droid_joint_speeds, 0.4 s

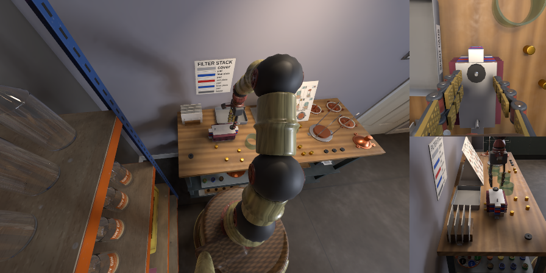R joints 22 18 31 88 1 43 78, 567 -219 149, -1 1 -100, -98 19 1, 50. Torso joints 265. Base. Camera 45 164 925, 52 -19 -83, -34 -94 0

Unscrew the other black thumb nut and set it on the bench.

[0.02, 0.10, 0.05, -0.05, 0.00, -0.10, 0.03, 0.62, 0.000, 0.000, 0.000, 0.000]
